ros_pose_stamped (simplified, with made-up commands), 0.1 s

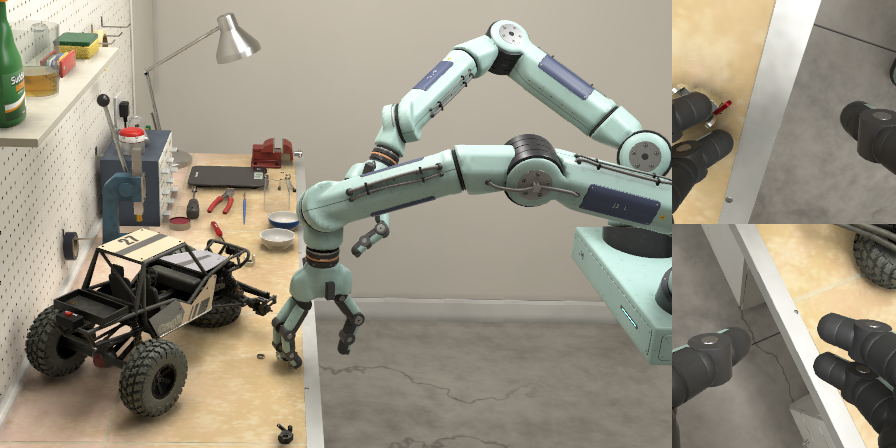R 731 -52 139, 43 45 -78, 86 -48 19, 45, tips 0 -35 177, 15 32 178, -15 33 178. L 788 204 26, 0 -1 -100, -94 -35 1, 83, tips 0 51 176, 15 -59 177, -15 -49 178. Camera 870 1726 860, -6 -93 -36, -100 5 4
right_pose: {position: {x: 0.7307, y: -0.0524, z: 0.1392}, orientation: {x: -0.799, y: -0.504, z: -0.318, w: 0.079}}
right_gripper: {position: 0.0447}
right_thumb: {thumb_x: 0.0000, thumb_y: -0.0346, thumb_z: 0.1770}
right_index: {index_x: 0.0152, index_y: 0.0322, index_z: 0.1778}
right_middle: {middle_x: -0.0152, middle_y: 0.0331, middle_z: 0.1783}
left_pose: {position: {x: 0.7877, y: 0.2044, z: 0.0257}, orientation: {x: 0.822, y: -0.569, z: 0.003, w: 0.006}}
left_gripper: {position: 0.0826}
left_thumb: {thumb_x: 0.0000, thumb_y: 0.0511, thumb_z: 0.1765}
left_index: {index_x: 0.0152, index_y: -0.0590, index_z: 0.1767}
left_middle: {middle_x: -0.0152, middle_y: -0.0490, middle_z: 0.1783}

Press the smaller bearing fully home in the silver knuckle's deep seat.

right_pose: {position: {x: 0.7334, y: -0.0503, z: 0.1373}, orientation: {x: -0.799, y: -0.504, z: -0.317, w: 0.079}}
right_gripper: {position: 0.0454}
right_thumb: {thumb_x: 0.0000, thumb_y: -0.0345, thumb_z: 0.1771}
right_index: {index_x: 0.0152, index_y: 0.0326, index_z: 0.1778}
right_middle: {middle_x: -0.0152, middle_y: 0.0330, middle_z: 0.1784}
left_pose: {position: {x: 0.7763, y: 0.2088, z: -0.0023}, orientation: {x: 0.821, y: -0.569, z: -0.035, w: 0.032}}
left_gripper: {position: 0.0911}
left_thumb: {thumb_x: 0.0000, thumb_y: 0.0512, thumb_z: 0.1771}
left_index: {index_x: 0.0152, index_y: -0.0755, index_z: 0.1787}
left_middle: {middle_x: -0.0152, middle_y: -0.0490, middle_z: 0.1787}
